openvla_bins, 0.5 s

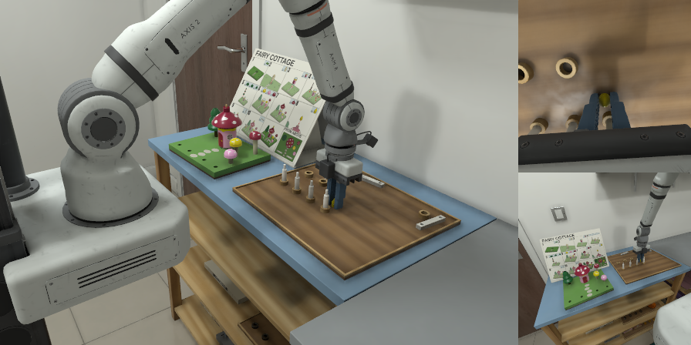R 183 70 1049, -1 90 44, 53 38 -76, 15. Base. Camera 1342, 1 -90 -44

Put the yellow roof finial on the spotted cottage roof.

123 102 123 128 125 127 1 128 128 128
